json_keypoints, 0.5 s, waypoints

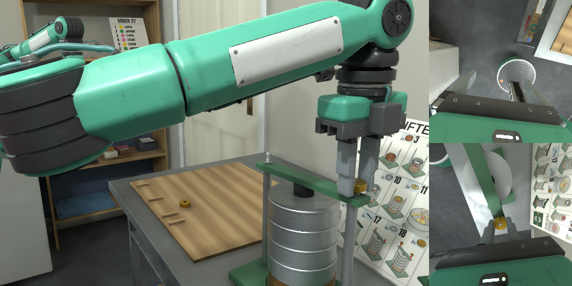R 555 -710 236, 1 0 -100, 100 -7 1, 26. L 389 307 275, 0 0 -100, 0 -100 0, 110. Base. Camera 164 -1005 419, 49 83 -26, 86 -51 -2
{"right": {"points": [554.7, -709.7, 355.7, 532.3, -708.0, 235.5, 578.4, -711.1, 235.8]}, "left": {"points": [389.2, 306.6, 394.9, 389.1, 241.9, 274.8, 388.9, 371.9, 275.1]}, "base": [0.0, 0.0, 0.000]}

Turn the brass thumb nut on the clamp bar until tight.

{"right": {"points": [556.5, -709.1, 355.2, 553.4, -699.0, 235.3, 560.8, -717.7, 235.2]}, "left": {"points": [389.6, 307.4, 394.8, 389.4, 242.4, 274.8, 389.2, 372.4, 274.9]}, "base": [0.1, 0.0, 0.000]}
